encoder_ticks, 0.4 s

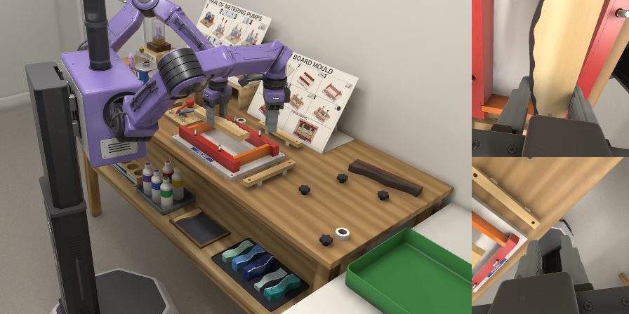R joints 169 42 16 105 -16 -95 74, 456 -331 262, 0 0 -100, -39 -92 0, 26. L joints 134 8 48 102 -26 -68 7, 444 16 120, -1 1 -100, -96 -27 0, 46. Torso joints 746. Base. Camera -268 -1490 958, 40 76 -51, 89 -45 4
3974,2528,2228,3240,1870,967,2887,26,3578,2142,2596,3206,1749,1269,2131,46,746,0,0,2048

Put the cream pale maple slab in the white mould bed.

3974,2528,2227,3240,1870,966,2886,26,3542,2117,2592,3201,1709,1316,2113,37,746,0,0,2048
